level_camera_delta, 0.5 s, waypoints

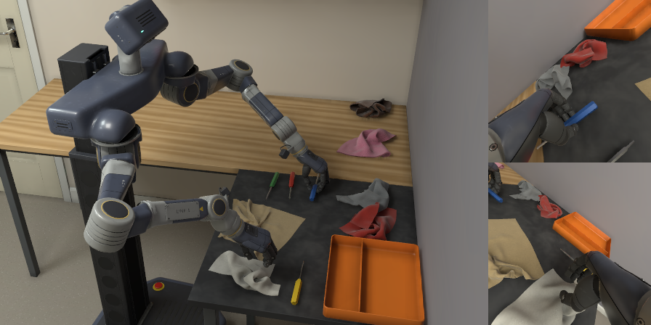R 23 1055 1170, 3 99 14, 100 -3 -3, 27, tips 15 26 124, 21 68 125, 4 68 125, -13 69 121, -27 71 109. L 229 1107 1570, 2 100 -5, -95 4 32, 12, tips 16 -33 124, 21 -61 126, 4 -60 125, -12 -56 122, -28 -56 110. Base. Camera 1129, -1 54 84, 100 1 0

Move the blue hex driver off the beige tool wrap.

R500500500500500500500t500500500m500499500r500500500l500500500 L500506500500500500488t500499500i500501500m500501500r500502499 B500500500
